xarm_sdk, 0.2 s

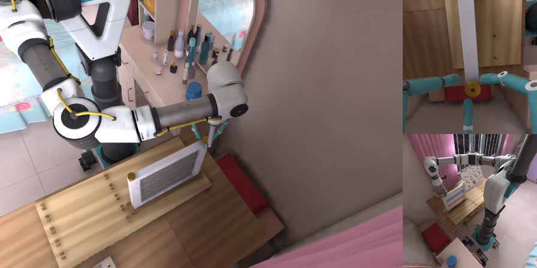R 470 161 315, 0 -1 -100, -82 57 -1, 37, tips 0 -23 199, 20 13 199, -25 11 200. Base. Camera 804 -234 1109, -38 41 -83, 56 82 15
arm.set_servo_cartesian([469.9, 160.6, 315.2, -179.5, -0.3, -125.1])
arm.set_gripper_position(178)
arm.move_thumb(0.0, -22.7, 198.6)
arm.move_index(19.9, 12.8, 199.5)
arm.move_middle(-25.3, 11.3, 199.6)
base.move(0.0, 0.0, 0.0)

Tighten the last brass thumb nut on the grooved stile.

arm.set_servo_cartesian([469.9, 160.4, 315.1, -179.5, -0.3, -125.1])
arm.set_gripper_position(176)
arm.move_thumb(0.0, -23.8, 198.7)
arm.move_index(20.1, 12.8, 199.4)
arm.move_middle(-21.8, 12.6, 200.0)
base.move(-0.1, 0.0, 0.0)
